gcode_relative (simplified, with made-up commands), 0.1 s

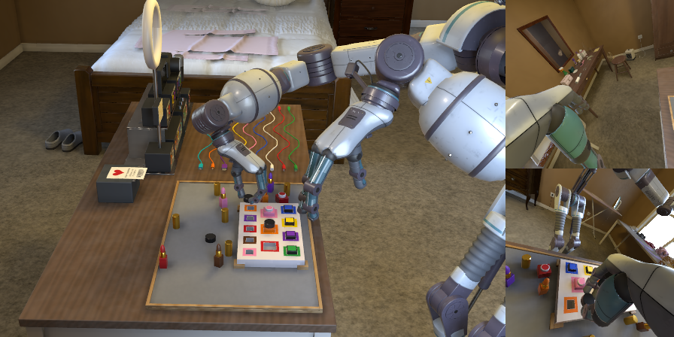R 672 -338 93, 1 0 -100, -61 79 -1, 21, tips 21 36 153, 34 78 154, 9 77 154. L 749 257 431, 0 0 -100, -94 -34 0, 119, tips 22 14 152, 30 -130 154, 6 -130 154. Camera 1245 1067 962, -34 -82 -46, -93 38 2

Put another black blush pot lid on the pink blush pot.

T1 G91 G1 X-12.3 Y5.9 Z0.5 A0.1 B-0.1 C3.2 S6.2
T2 G91 G1 X0.0 Y-0.1 Z0.0
